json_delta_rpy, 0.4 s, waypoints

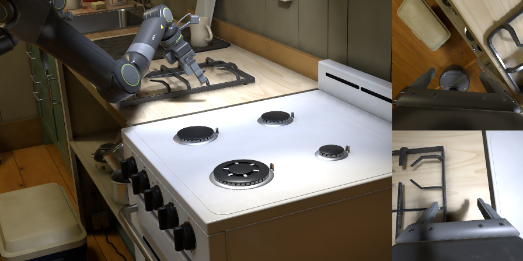R 628 -453 74, 35 -33 -88, -70 -72 0, 95. L 601 -1 88, 0 0 -100, 0 -100 0, 110. Camera -1079 -1220 606, 85 39 -35, 39 -92 -7

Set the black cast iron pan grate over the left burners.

{"right": {"position": {"x": 41.7, "y": 89.3, "z": -0.2}, "rotation": {"roll": -4.3, "pitch": -4.2, "yaw": 0.0}}, "left": {"position": {"x": 2.9, "y": 9.3, "z": 0.3}, "rotation": {"roll": 0.0, "pitch": -0.1, "yaw": 0.0}}}
